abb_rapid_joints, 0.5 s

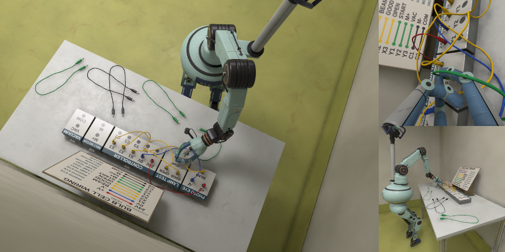R joints -8 39 121 -111 57 -14, 502 -124 92, 50 -72 -48, -28 39 -88, 14, tips 0 28 99, 8 -2 144, -8 -2 144. Torso joints 269. Base. Camera 809 -206 1531, -31 8 -95, -9 99 11
MoveAbsJ [-7.7,38.7,121.1,-110.5,57.3,-13.7], vmax, fine, tool0;
g_MoveTo 13.8;
Set_thumb [0.0,27.8,99.4];
Set_index [7.9,-2.1,144.2];
Set_middle [-8.4,-2.1,144.5];
Set_torso [269.4];
Set_base [0.0,0.0,0.0];

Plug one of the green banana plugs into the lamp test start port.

MoveAbsJ [-7.9,40.4,120.8,-111.1,57.6,-12.4], vmax, fine, tool0;
g_MoveTo 0.0;
Set_thumb [0.0,27.2,99.4];
Set_index [-4.6,1.9,140.8];
Set_middle [6.5,0.9,139.9];
